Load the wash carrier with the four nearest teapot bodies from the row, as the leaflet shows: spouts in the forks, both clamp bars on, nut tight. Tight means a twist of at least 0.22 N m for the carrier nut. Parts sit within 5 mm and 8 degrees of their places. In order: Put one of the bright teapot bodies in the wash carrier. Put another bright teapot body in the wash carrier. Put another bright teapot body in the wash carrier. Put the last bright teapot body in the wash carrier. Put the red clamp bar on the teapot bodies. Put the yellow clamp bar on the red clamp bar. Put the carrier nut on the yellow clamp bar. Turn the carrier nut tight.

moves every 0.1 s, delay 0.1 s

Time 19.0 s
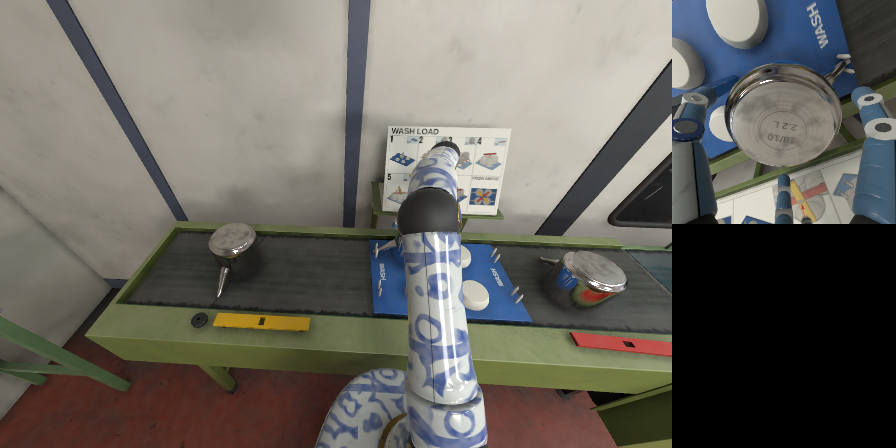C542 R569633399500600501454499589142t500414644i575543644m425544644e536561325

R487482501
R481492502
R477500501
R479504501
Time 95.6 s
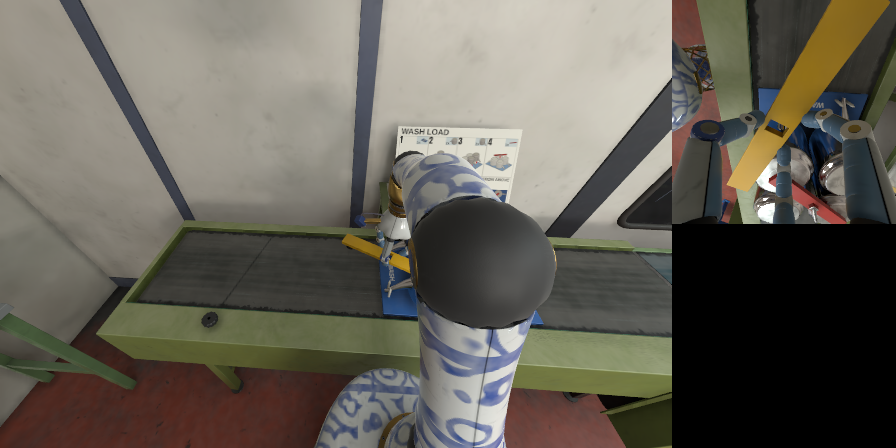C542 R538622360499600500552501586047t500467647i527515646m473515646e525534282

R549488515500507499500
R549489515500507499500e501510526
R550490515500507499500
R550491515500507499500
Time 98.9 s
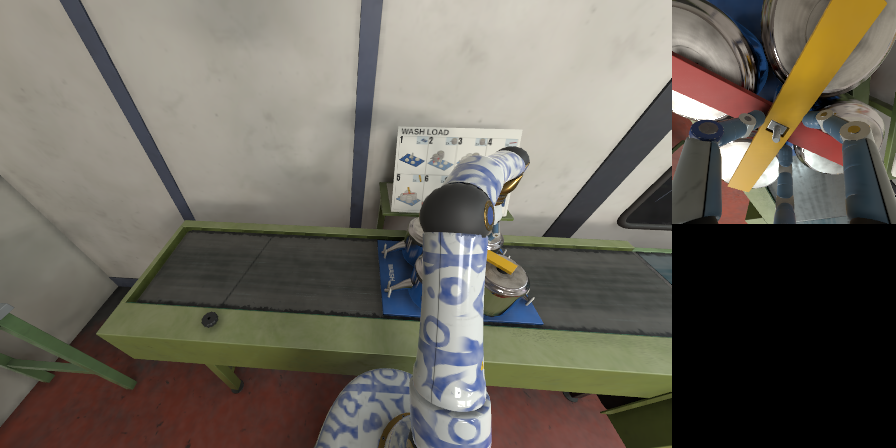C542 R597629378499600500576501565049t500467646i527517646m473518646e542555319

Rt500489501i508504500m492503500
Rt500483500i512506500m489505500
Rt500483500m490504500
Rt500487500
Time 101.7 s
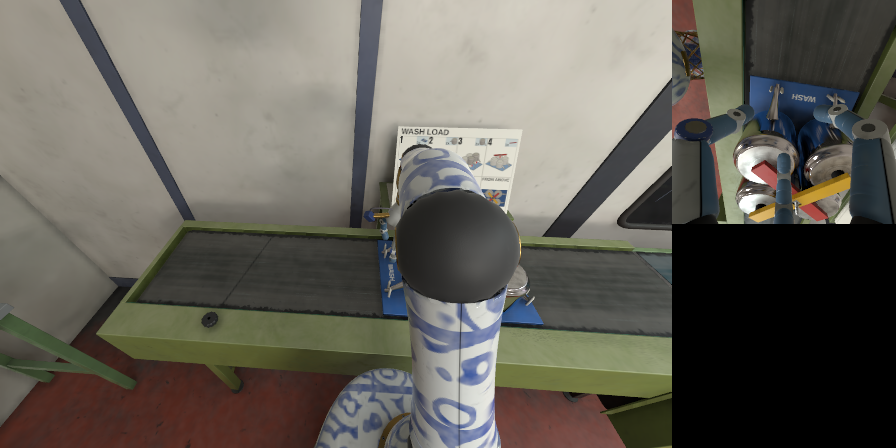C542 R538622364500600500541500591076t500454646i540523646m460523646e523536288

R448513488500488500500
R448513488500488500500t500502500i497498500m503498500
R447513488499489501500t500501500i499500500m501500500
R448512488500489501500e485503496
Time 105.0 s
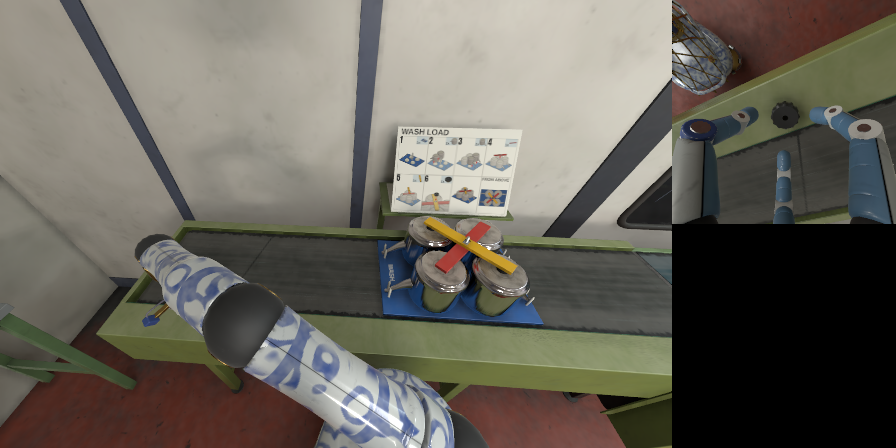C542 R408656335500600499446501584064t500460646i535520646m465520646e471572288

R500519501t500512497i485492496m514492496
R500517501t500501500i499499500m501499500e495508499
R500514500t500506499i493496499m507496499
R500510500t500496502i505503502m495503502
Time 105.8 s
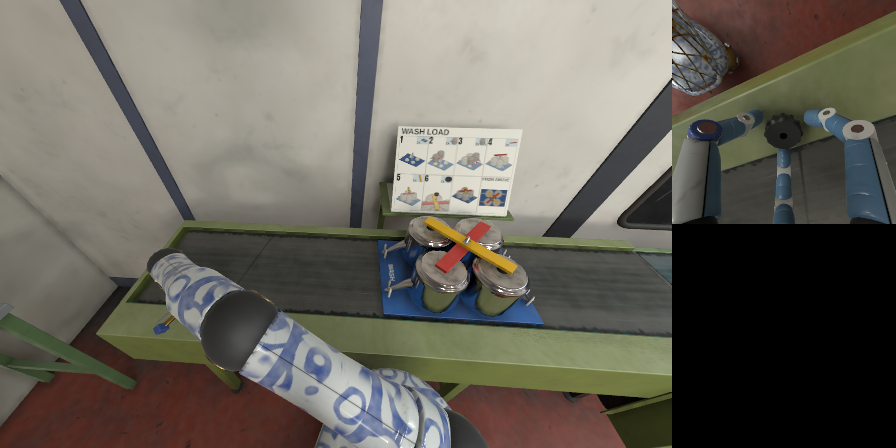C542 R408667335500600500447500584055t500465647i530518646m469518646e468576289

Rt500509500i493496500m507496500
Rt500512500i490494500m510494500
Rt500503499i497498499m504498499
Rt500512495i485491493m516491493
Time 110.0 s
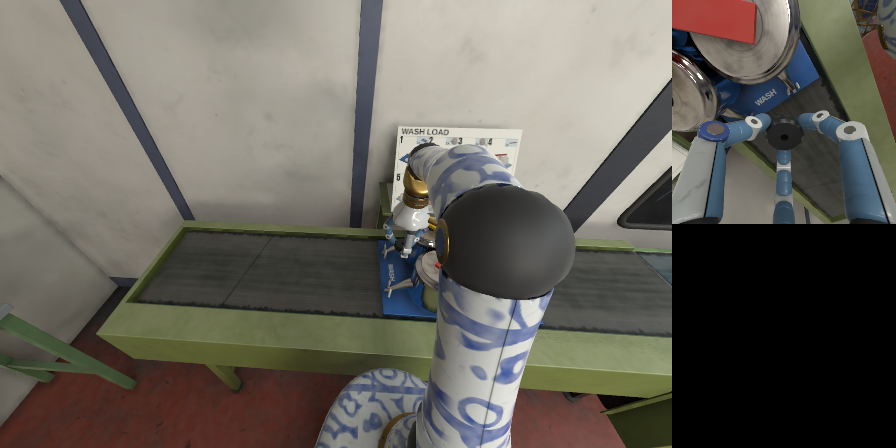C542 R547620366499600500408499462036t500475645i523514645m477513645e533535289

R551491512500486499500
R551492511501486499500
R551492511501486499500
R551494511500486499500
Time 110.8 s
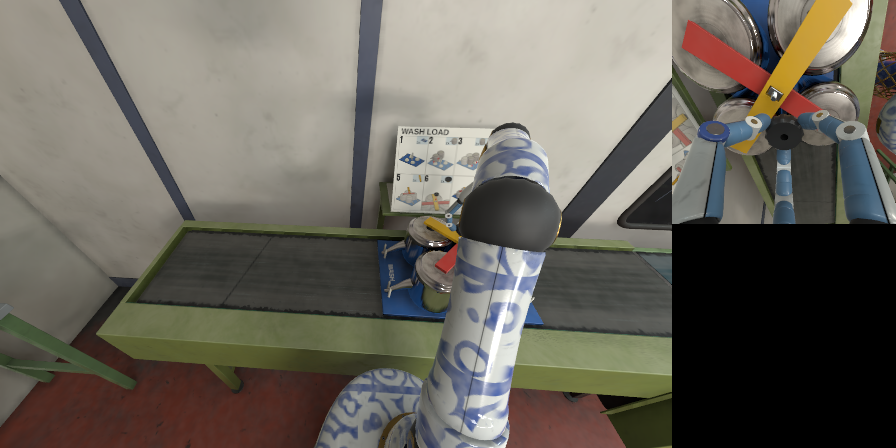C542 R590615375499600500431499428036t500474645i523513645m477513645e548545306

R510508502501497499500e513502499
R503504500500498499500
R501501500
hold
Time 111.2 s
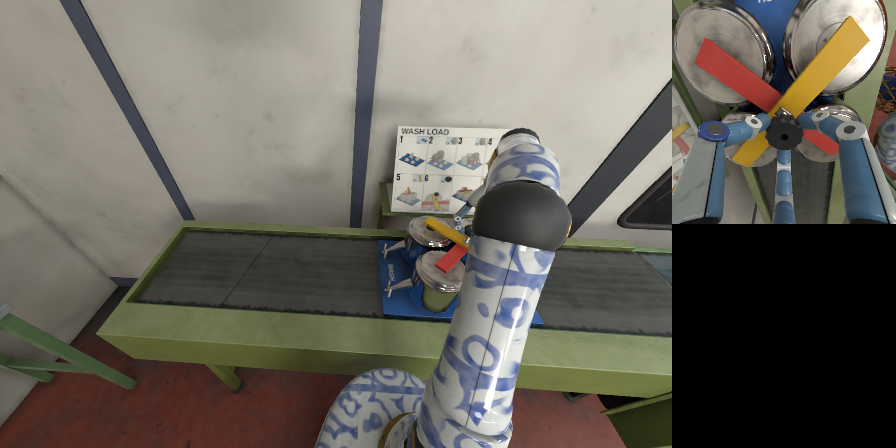C542 R596618376499600500436499423036t500474645i523513645m477513645e554547308

hold
R499502499
R499503500501500500500
R500503500
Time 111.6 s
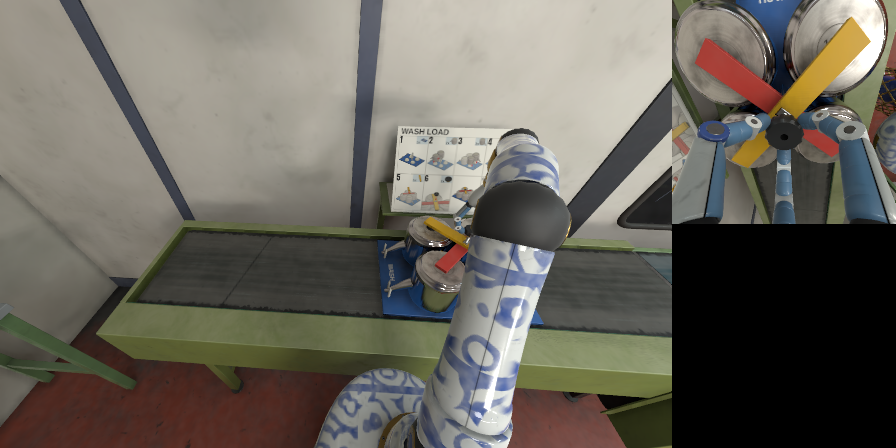C542 R596619376500600500436500423036t500474645i523513645m477513645e554547307

hold
R500502500
R500503500
R500504500
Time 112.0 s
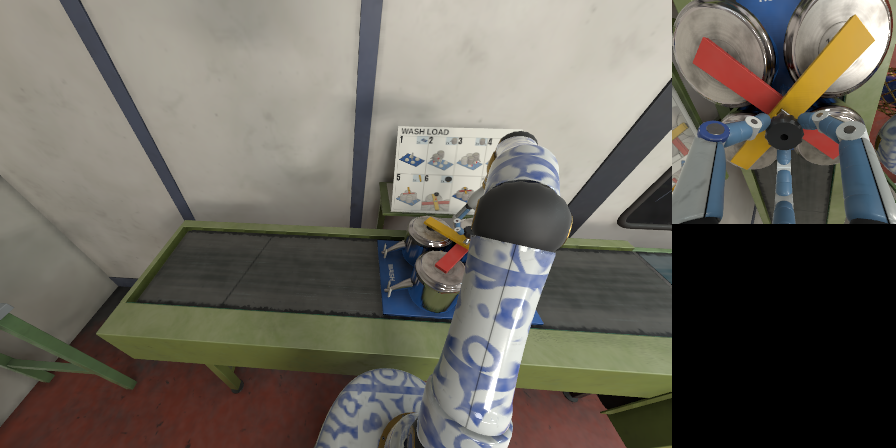C542 R596620376500600501436500423036t500474645i523513645m477513645e554547307

R500504500
hold
hold
hold
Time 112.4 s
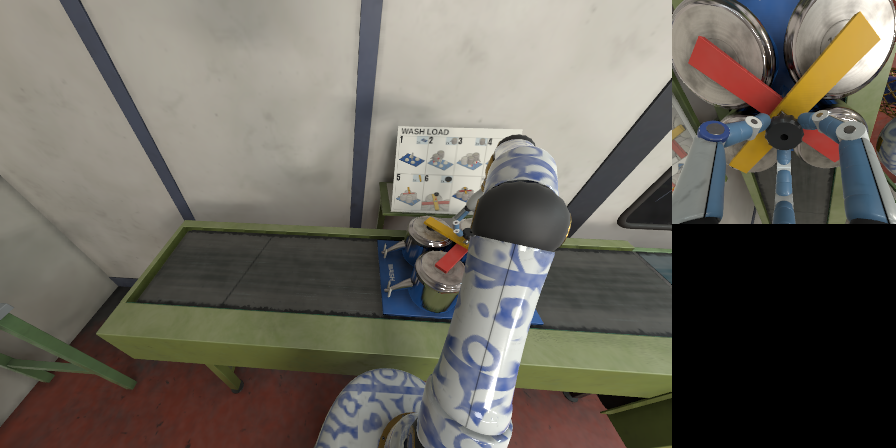C542 R596621376500600501436500423036t500474645i523513645m477513645e554547307

R500503499
R500506499
R500506500
R500505500500502501500
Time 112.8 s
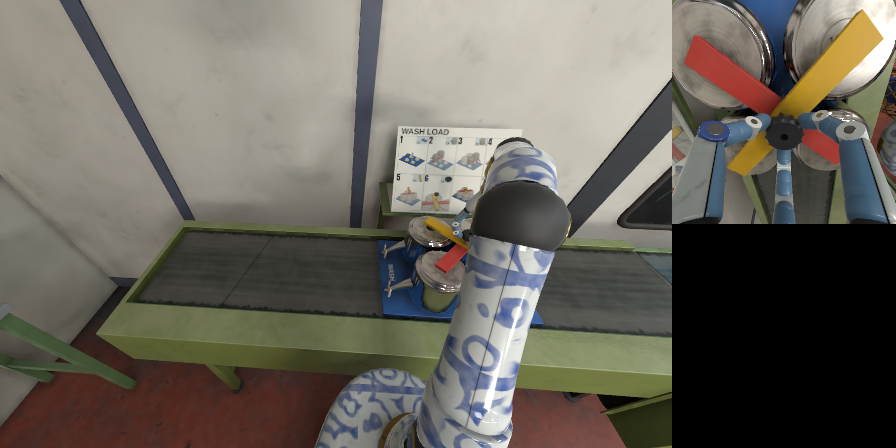C542 R596623376500600501436500423036t500474645i523513645m477513645e554547307

R500503500500513501500
R500501500500527500500
R499501500499540500500i467483479
R499501500500549500500
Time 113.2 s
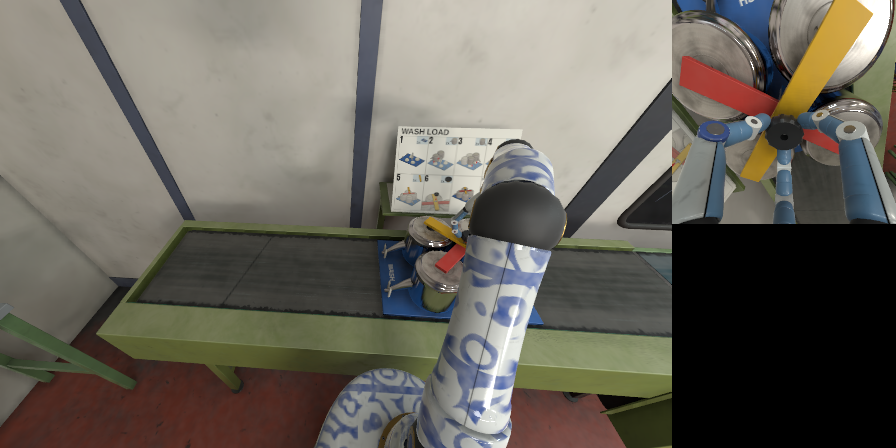C542 R596624376499600501417500444036t500474645i523512645m477513645e553547308

R500501500500553500500
R500501500500553500500
R500501500500553501500
R499501500500553501500
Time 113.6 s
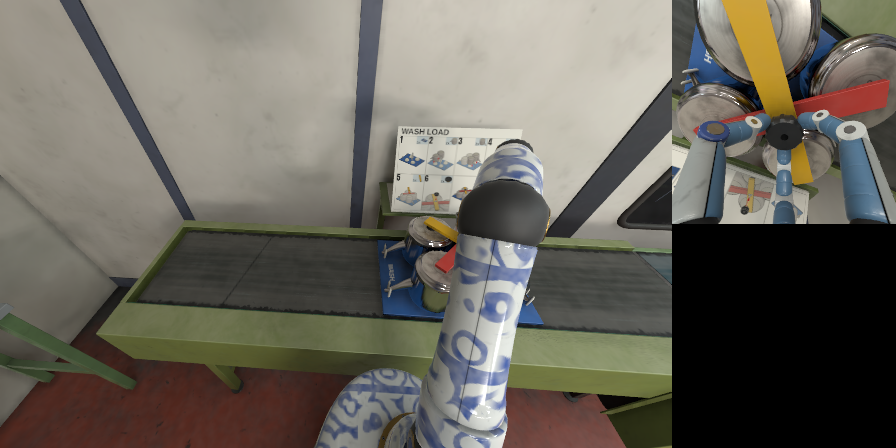C542 R596624376499600501401499517036t500474645i523513645m477513645e551548310

R499501500500553500500
R499501501499553500500e489505508
R499501501500553501500
R499501501500553501500
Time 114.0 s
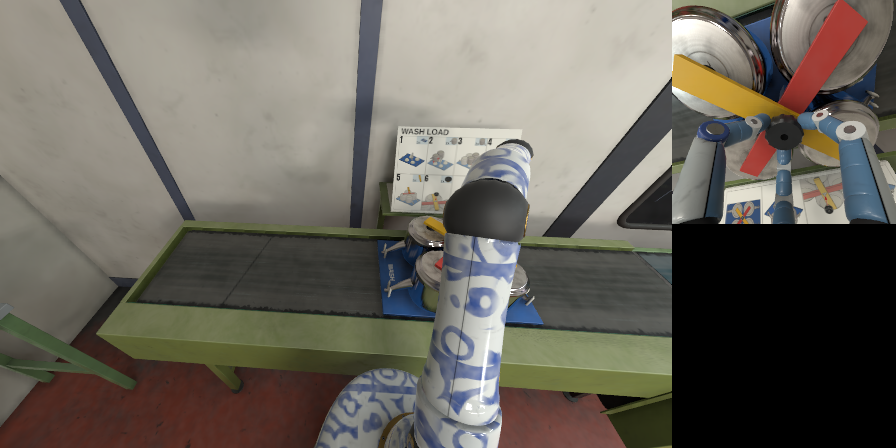C542 R596624376499600500443499582036t500474645i523513645m477513645e547549312

R500501500500553500500
R500501501500553500500e489506508
R499500501500554500500
R499500501500553501500
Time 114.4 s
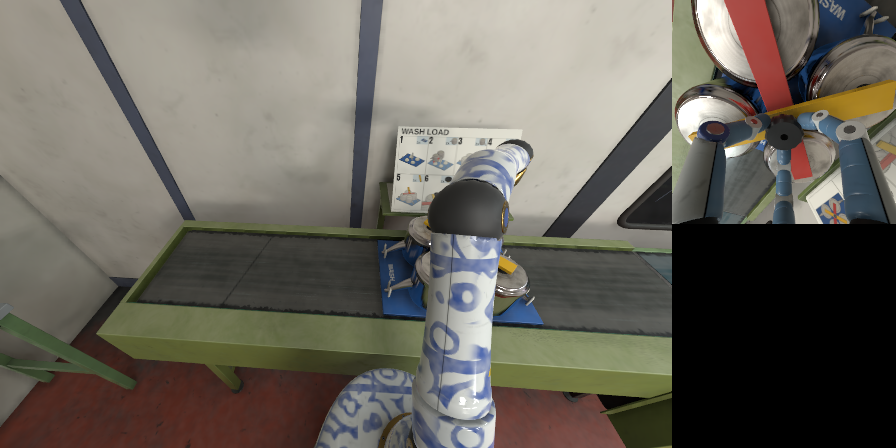C542 R596624376499600500519500598036t500474645i523513645m477513645e543551315

R500501501500553501500
R500501501500553500500e490508509
R499500501500553500500
R499500500500553500500
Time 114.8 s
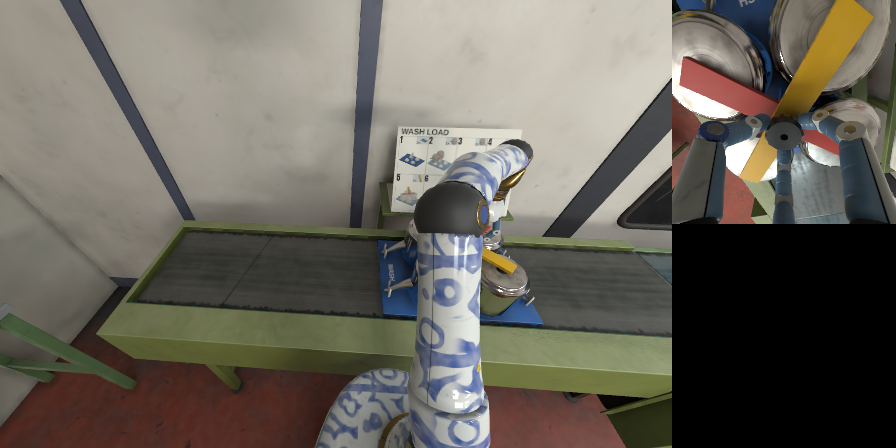C542 R596624376499600500583501555036t500474645i523513645m477513645e539554318

R500500500500553500500
R500500500500553500500i466483479m531479478e491510509
R499500500500553500500
R499500500500552500500
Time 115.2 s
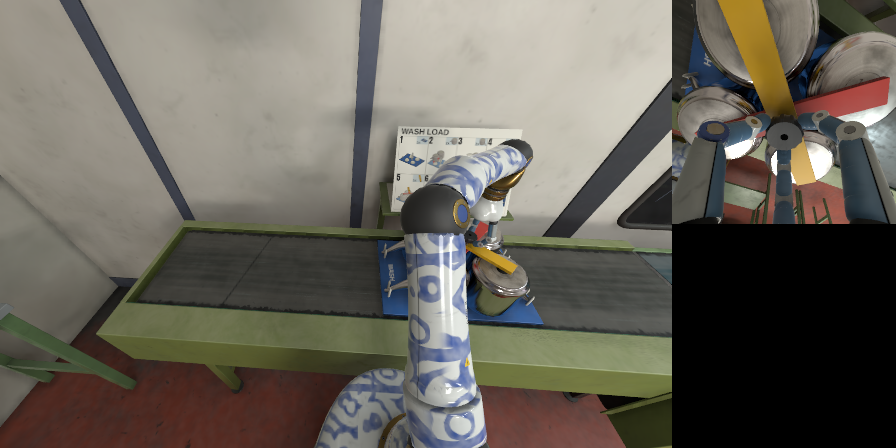C542 R596624376499600500598501479036t500475645i523513645m477513645e536557322

R499500500500552500500
R499500500500553500500e492512509
R499500500500553500500
R499500500500551500500
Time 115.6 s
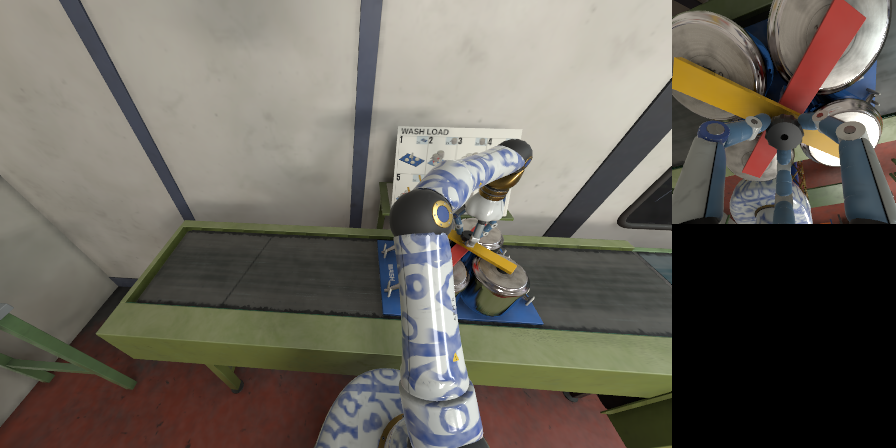C542 R596624376499600500554500416036t500475645i523513645m477513645e532562325

R499500500500544501500
R499500500500534501500e496509506
R499500500500519500500
hold
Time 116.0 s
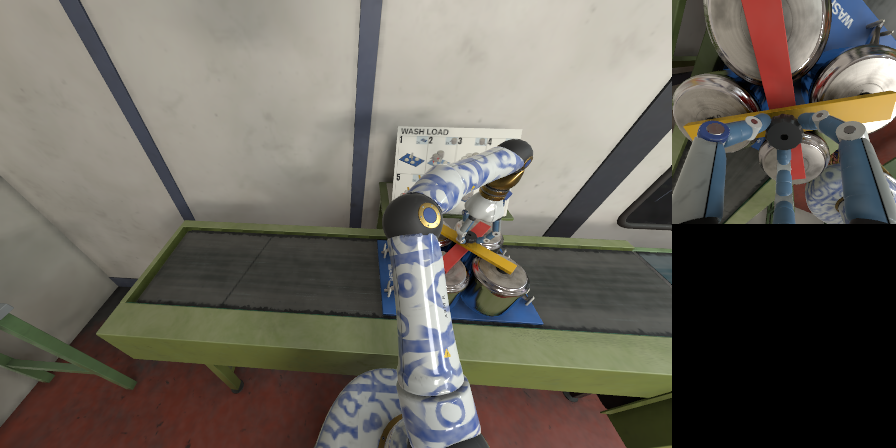C542 R596625376499600500498500400036t500474645i523513645m477513645e531566328

R499500500500501500500
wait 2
Rt500520491i473486485m524483485
R498500500500500500500t500507498i490495497m509494497
Rt500499500i500500501m500500501
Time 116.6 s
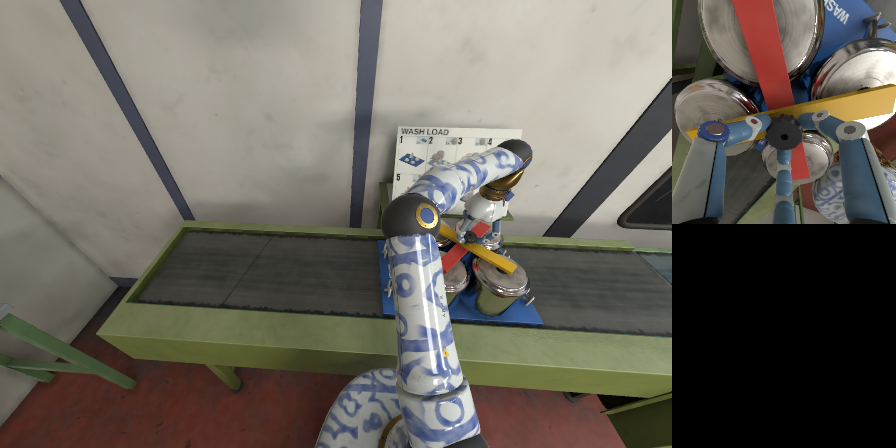C542 R596625376499600500495500400037t500474645i523513645m477513645e530567329

R499500500500497500500t500499500i500501500m499500500
R499501500500486501500t500499499i500501499m498500499
R499501500500473501500t500499499i501501499m498501499
R500500500500460500500t500498500
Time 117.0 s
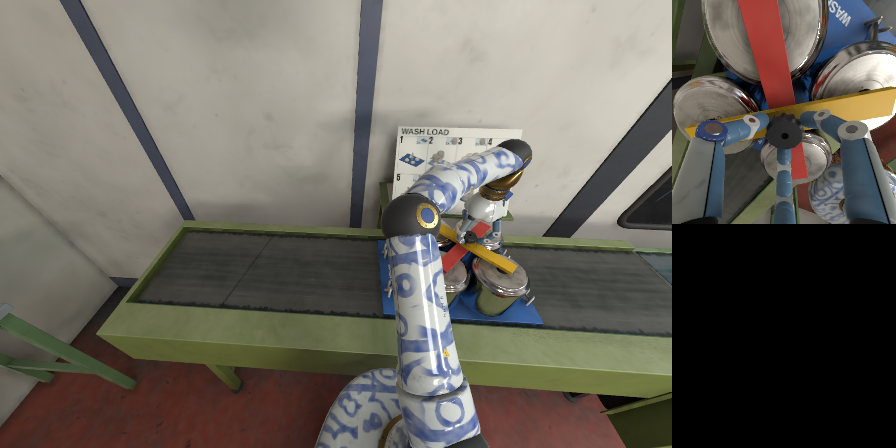C542 R596624376499600500503500400042t500472646i526515646m476514646e531566328

R501500500500452499500
R501499500500449500500t500499500e505491493
R500499500500448500500
R500500500500448500500
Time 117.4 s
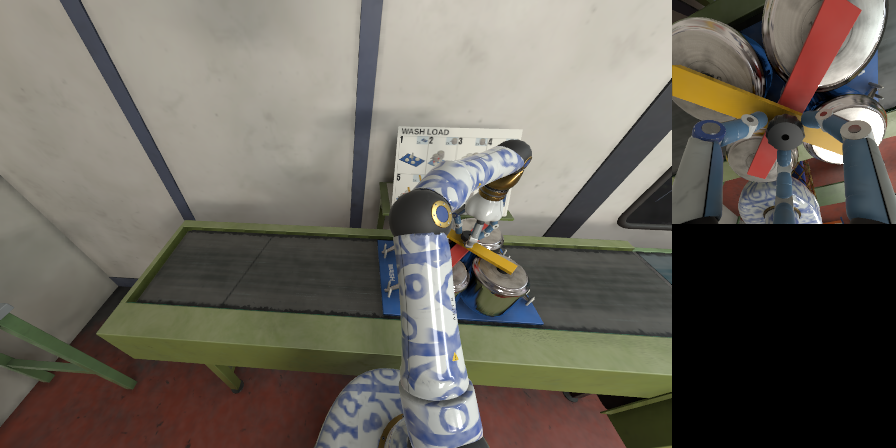C542 R596625376499600500564501423045t500470646i527515645m474515645e533562325

R501500499501448500500t500498501i501501501m498501501
R501499499501448500500e507491492
R500499500500448500500
R500500501500448500500t500499500
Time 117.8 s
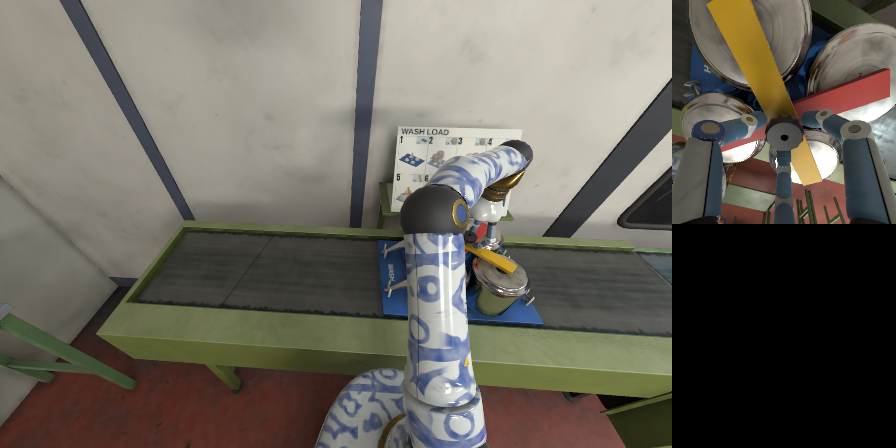C542 R596625376499600501600501491047t500469646i528516646m473516646e536557322

R500500500500448500500t500499500i501500500m499501500
R500499499500448500500e507493493
R500499500500448500500
R500500500500448500500
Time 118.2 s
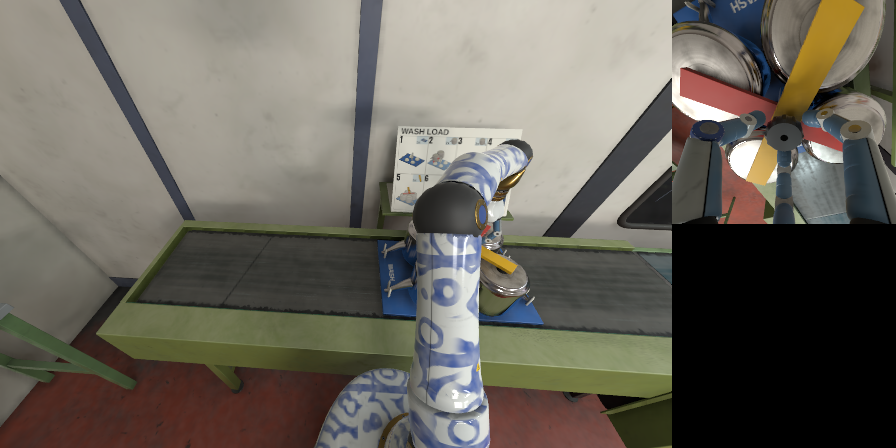C542 R595624376499600500577501564049t500468646i528516646m472516646e539554318

R500500500500448500500t500499500
R500500500500448500500
R501500500501448500500e507495494
R501500500501448500500
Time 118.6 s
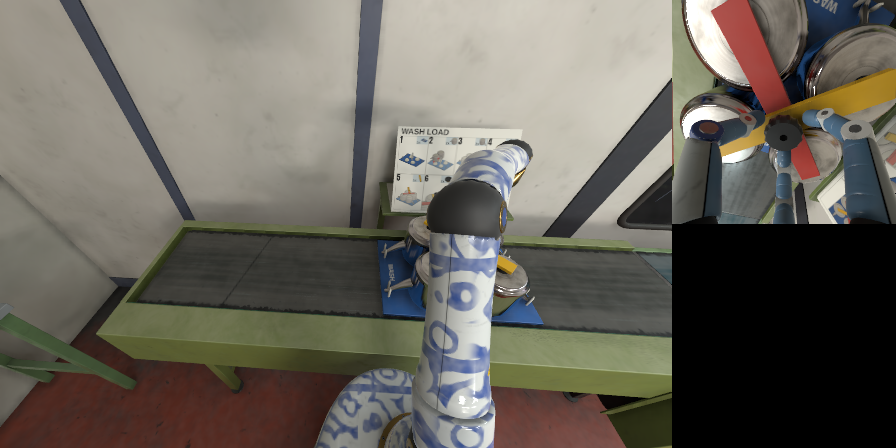C542 R595624376499600500510500599050t500467646i529516646m472517646e544551315

R500500500500448499500
R500499500500448499500
R500499500500448500500
R500499499500448500500
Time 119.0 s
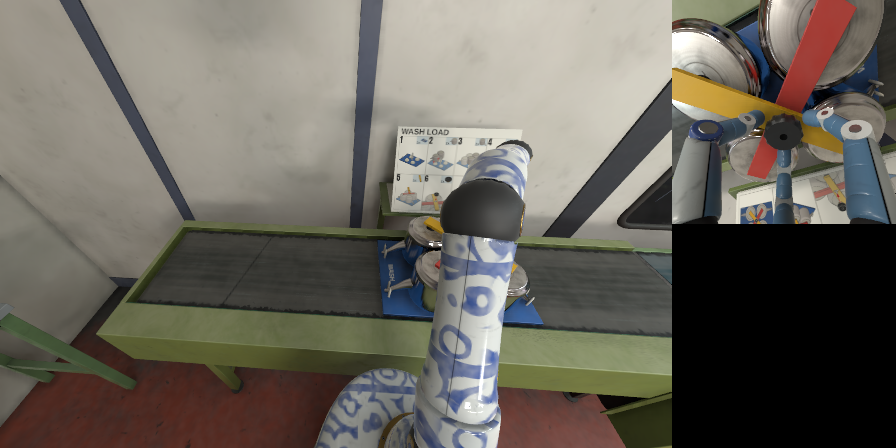C542 R596625376499600500437499578050t500467646i529516646m472517646e547549312

R500500499500448500500e506498496
R500500500500448500500
R500500501500448500500
R500500500500448499500
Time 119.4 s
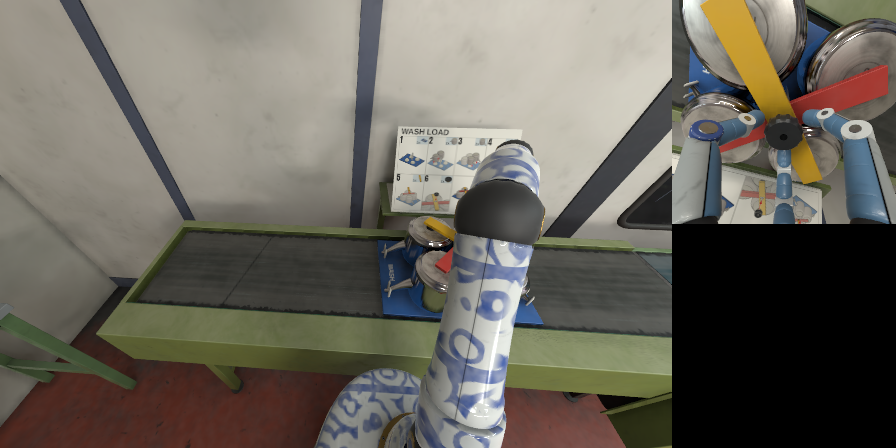C542 R596624376499600500401499511050t500467646i529516646m472517646e550548310

R500500499501450500500t500502500i498499500m501499500
R500500499501457500500i496498500m503498500
R501500500500467500500t500510497i486493495m513492496
R500499500500483500500t500503500i497499500m502498500
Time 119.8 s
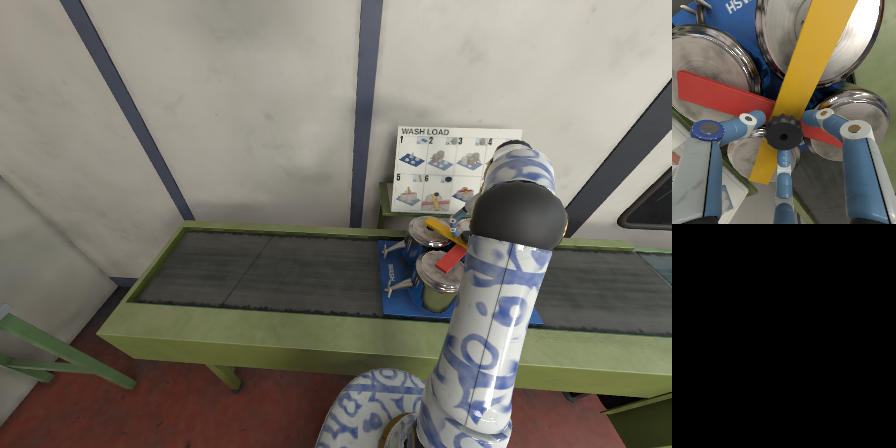C542 R596624376499600501418499443047t500468646i527515646m473516646e554547308

R500500500500498500500t500503501i502501501m498501501
R500499500500514500500t500505499i492494497m509496497
R500500500500528500500t500516493i477486488m524487488e493501504
R500500500500541500500t500526486i466481477m534480478
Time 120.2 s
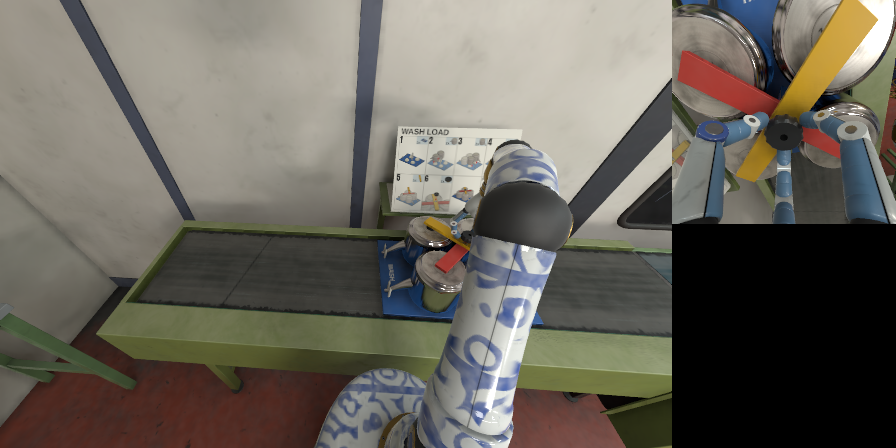C542 R596624376499600500422499437040t500472646i525514646m475514646e554547308

R500499500500550500500t500526487i466482478
R500499500500553500500
R500499500500554500500t500525487
R500499500500554500500e490504507
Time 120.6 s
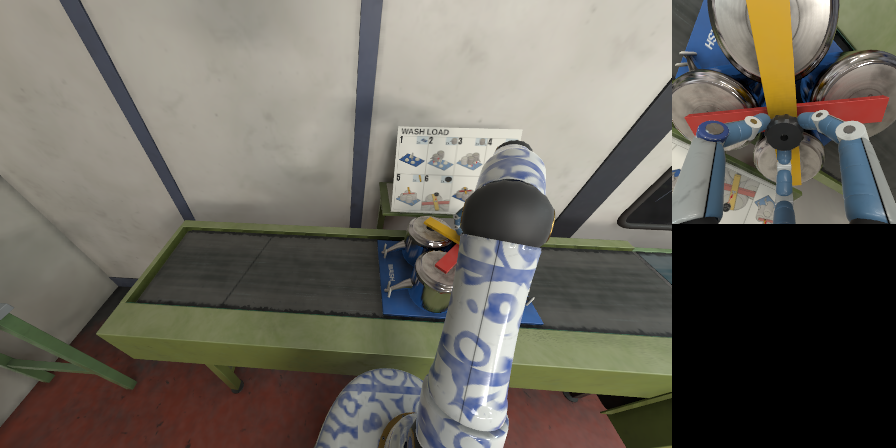C542 R596625376499600500400499501036t500474645i523513645m478513645e551548310

R500499500500555500500
R499499500500554500500
R500499500500554501500
R500499500500554501500
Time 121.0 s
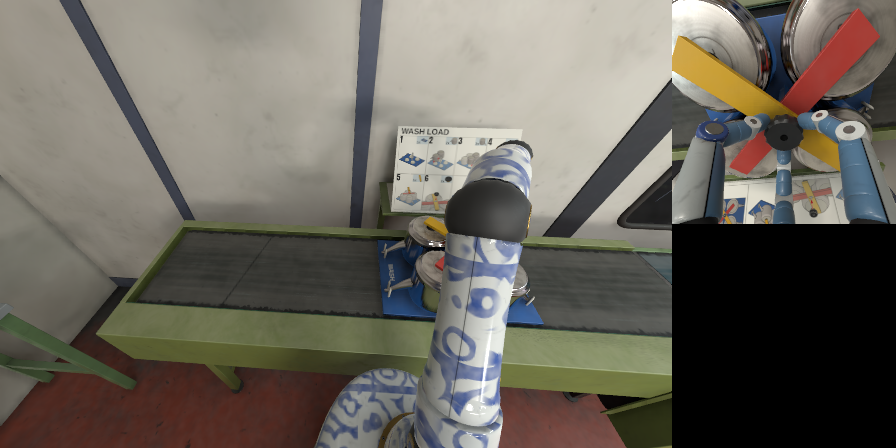C542 R596625376499600501432499573036t500474645i523513645m478513645e547549312

R500499500500554500500e490505508
R499499500500554500500
R499499500500554500500
R500499500500554501500
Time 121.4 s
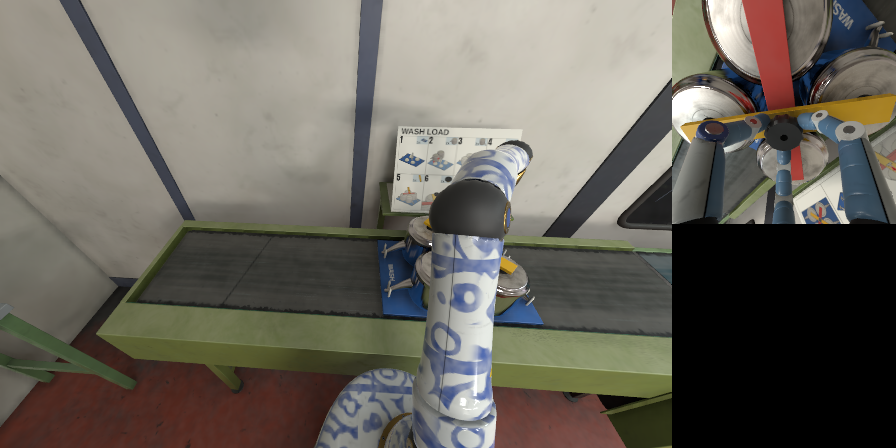C542 R596625376499600501506499600036t500474645i523513645m477513645e543551315

R500498500500554501500e491508509
R499498500500554500500
R499498500500554500500
R499499500500554501500
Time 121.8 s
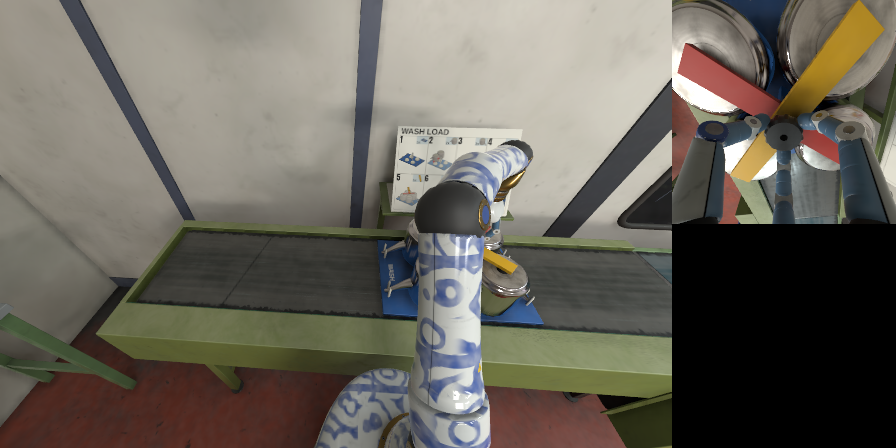C542 R596625376499600500577500564036t500474645i522513645m477513645e539554318

R499498500500554500500
R499498500500554500500e490510509
R499498500500554500500
R499498500500554500500
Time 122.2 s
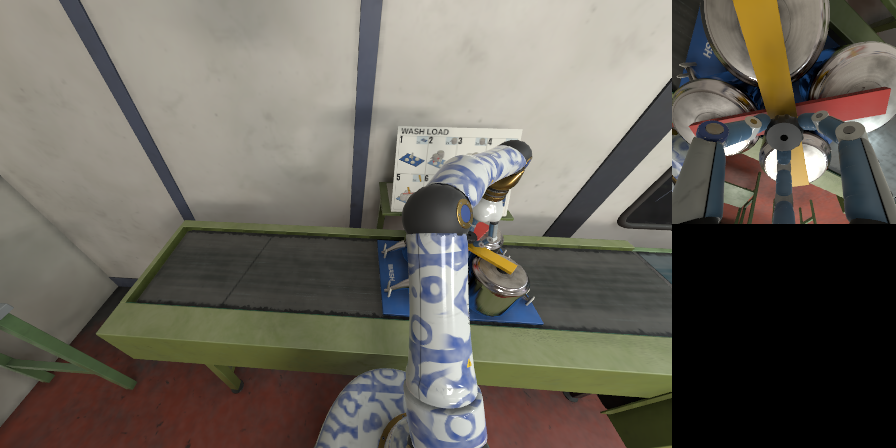C542 R596625376499600500599501489036t500474645i523513645m477513645e535557322

R499498500500554500500
R499498500500554500500m531480480e493511509
R499498500500552500500
R499498500501545500500
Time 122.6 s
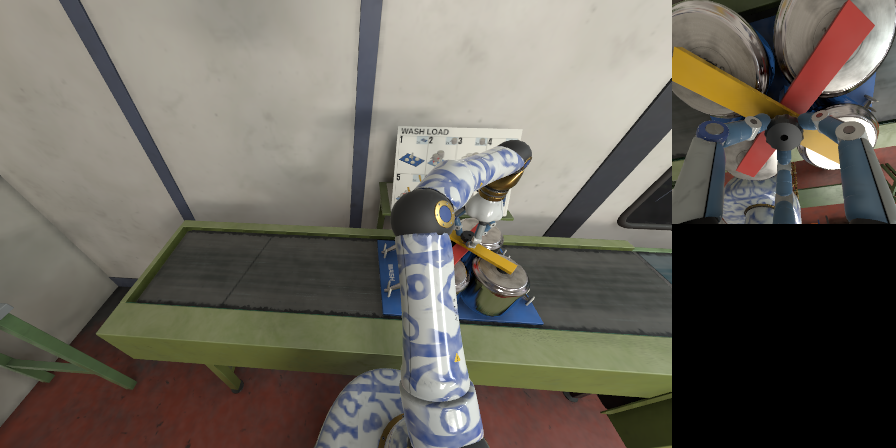C542 R596625376499600500561500420036t500474645i523513645m477513645e532562325

R499498500501535500500
R499498500500520500500
hold
hold
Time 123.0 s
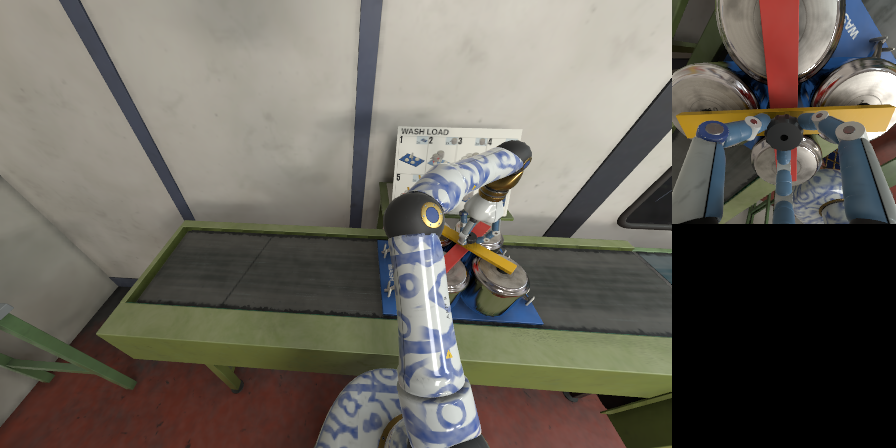C542 R596625376499600500513500401036t500474645i523513645m477513645e531565327

hold
R499498500501500500500t500513495i482490492m517489492
Rt500499500i499500500m501500500
R499498500500500500500i501500500m499500500
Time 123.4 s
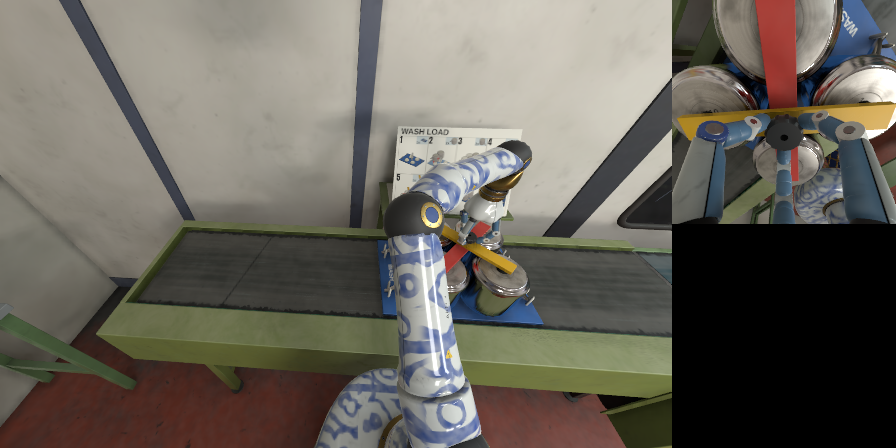C542 R596625376499600500512501401037t500474645i523513646m477513645e531565327

R499499500500497500500t500499500i501501500m499500500
R499500500500485500500t500498500m498500500e501499500
R500499500500472500500i500500499
R500500500500459500500m499501500
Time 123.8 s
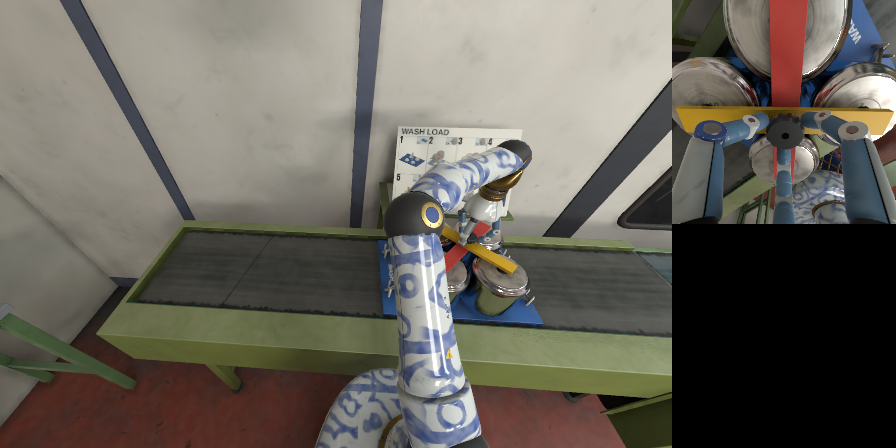C542 R596625376499600500526500404042t500471645i526516646m475514646e531564327

R500500500500451500500
R500500500500447500500e506491493
R500500500500445500500
R501499500500446500500
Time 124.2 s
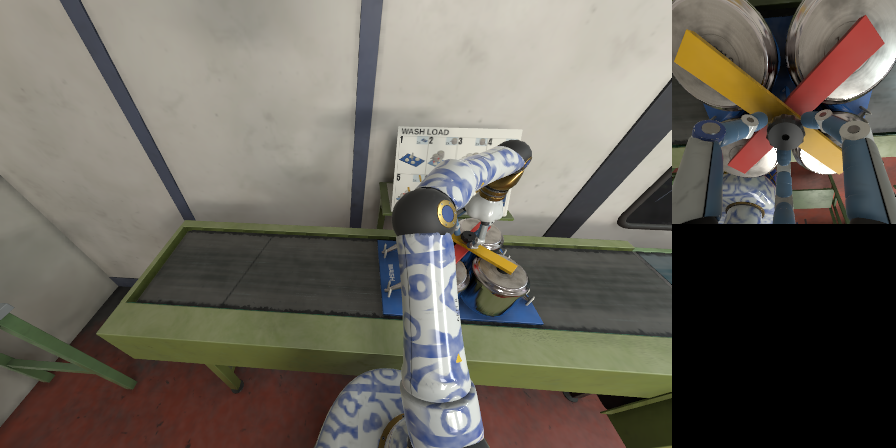C542 R595625376499600500584501446044t500470645i526516646m474515646e533561324

R501499499500446500500
R500500500500446500500i501500500m500500499e507492493
R500500500500446500500
R500499500501446500500m499500500
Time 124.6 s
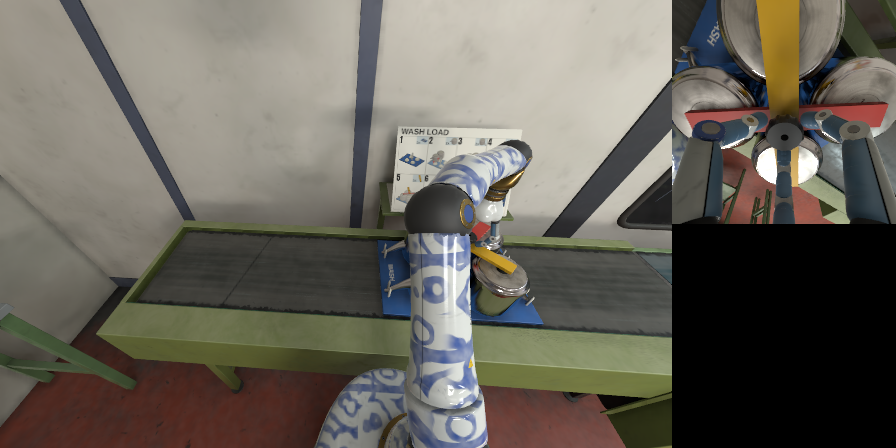C542 R595625376499600500597501524044t500470645i526515645m474515645e537556321

R501499499501446500500
R500500500500445500500e508494494
R500500500500446499500t500498501i501501501m499501501
R500500500500446500500t500497501
